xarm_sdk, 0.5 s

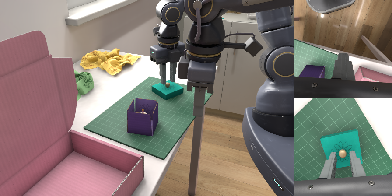R 382 -317 836, 0 0 -100, -94 -34 0, 25. L 387 16 928, 0 0 -100, 36 93 0, 0. Base. Camera 553 465 1236, -11 -85 -51, -99 14 -2
right.set_servo_cartesian([381.5, -317.4, 836.4, 179.9, 0.2, -70.1])
right.set_gripper_position(196)
left.set_servo_cartesian([386.7, 16.0, 927.8, -179.8, 0.1, 158.8])
left.set_gripper_position(0)
base.move(0.0, 0.0, 0.0)

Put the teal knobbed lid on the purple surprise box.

right.set_servo_cartesian([382.1, -316.9, 821.4, 179.9, 0.1, -70.0])
right.set_gripper_position(96)
left.set_servo_cartesian([386.5, 16.0, 927.9, -179.8, 0.1, 158.8])
left.set_gripper_position(1)
